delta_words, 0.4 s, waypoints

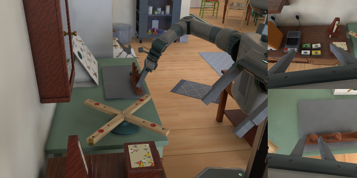R 36 668 1380, -42 91 2, 6 0 100, 43. L 217 335 527, -66 73 -17, -27 -2 96, 128. Base. Camera 743, 1 46 89, 100 -1 0

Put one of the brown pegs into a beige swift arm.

R right 0 ccw 1 close 42 L near 1 tipaway 0 B500500500
